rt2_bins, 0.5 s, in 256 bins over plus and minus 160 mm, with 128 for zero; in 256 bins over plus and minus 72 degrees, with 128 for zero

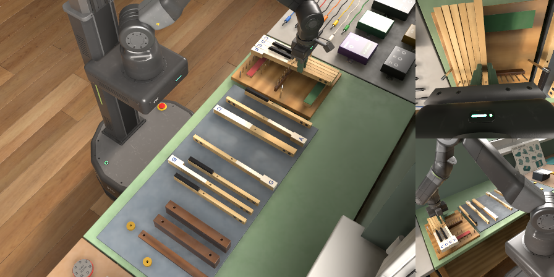R 532 323 72, 5 0 -100, 1 -100 0, 12. Base. Camera 918 -766 1258, -33 45 -83, 81 59 -1

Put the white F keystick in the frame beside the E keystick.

0 128 128 128 128 128 128 194 128 128 128
